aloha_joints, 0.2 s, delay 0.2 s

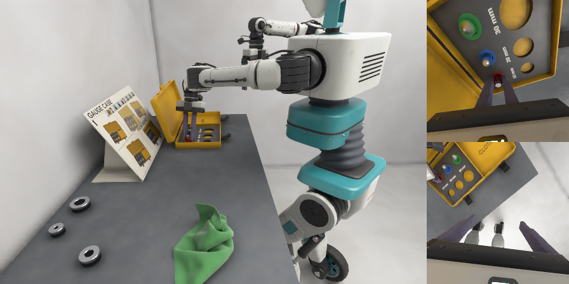R joints 106 24 -88 96 -74 97 -107, 435 -70 245, 0 0 -100, 0 -100 0, 128. L joints 83 19 -99 53 83 -98 -22, 548 259 38, -20 32 -93, -84 -54 0, 24. Torso joints 337. Base. Camera -311 823 497, 69 -58 -43, -65 -76 -3
[1.451, 0.337, -1.724, 0.930, 1.445, -1.703, -0.389, 0.19, 1.851, 0.419, -1.538, 1.674, -1.298, 1.688, -1.866, 1.00, 0.337, 0.000, 0.000, 0.000]

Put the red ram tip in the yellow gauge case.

[1.451, 0.337, -1.725, 0.929, 1.445, -1.703, -0.389, 0.28, 1.851, 0.419, -1.538, 1.674, -1.298, 1.688, -1.866, 1.00, 0.337, 0.000, 0.000, 0.000]
